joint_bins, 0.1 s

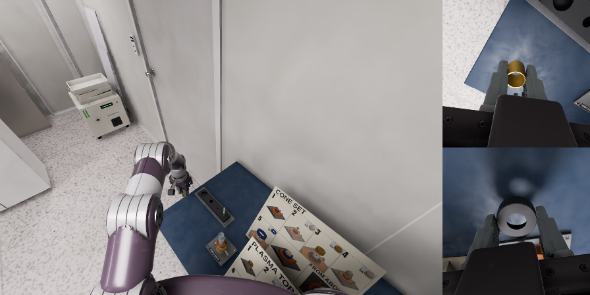R joints 96 60 28 92 -31 0 -21, 26 -519 54, 0 1 -100, -69 -72 0, 51. L joints 5 67 11 69 0 32 -26, 545 233 128, 1 0 -100, -35 -94 -1, 23. Torso joints 925. Base. Camera 23 4 955, 72 6 -70, 8 -100 0

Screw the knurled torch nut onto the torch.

125 118 118 147 129 128 127 111 128 128 128 128 128 128 128 0 128 128 128 128
